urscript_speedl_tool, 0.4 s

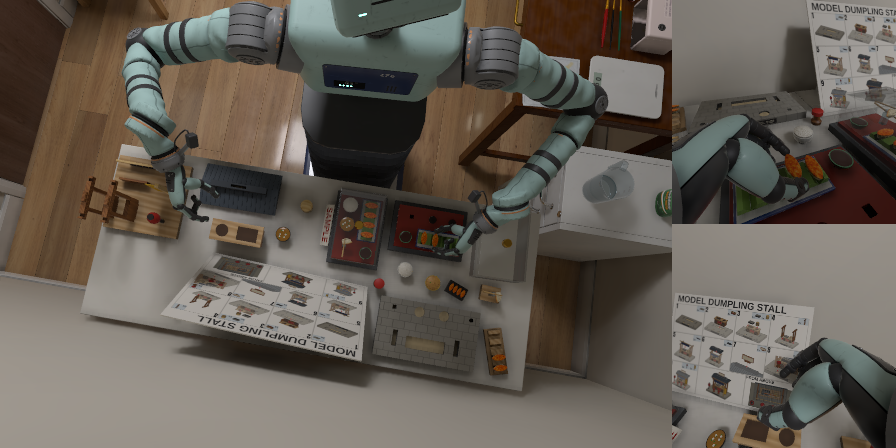R -272 938 170, 62 75 -24, -36 0 -93, 26, tips 13 12 104, 12 66 105, 5 36 62. L 259 1124 115, -70 71 11, 16 0 99, 20, tips 13 -17 104, 13 -62 105, 5 -37 61. Base. Camera 1184, 0 99 14, 100 0 0

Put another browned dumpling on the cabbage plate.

speedl(in_tool([0.000, 0.000, 0.000, 0.00, 0.00, 0.00]), a=5) # right
rq_move(172) # right
set_thumb([0.000, 0.000, 0.000]) # right
set_index([0.000, 0.000, 0.000]) # right
set_middle([0.000, 0.000, 0.000]) # right
speedl(in_tool([-0.006, 0.005, 0.009, 0.02, 0.02, 0.02]), a=5) # left
rq_move(198) # left
set_thumb([0.000, 0.000, 0.000]) # left
set_index([0.000, 0.000, 0.000]) # left
set_middle([0.000, 0.000, 0.000]) # left
set_base([0.000, 0.000, 0.000])
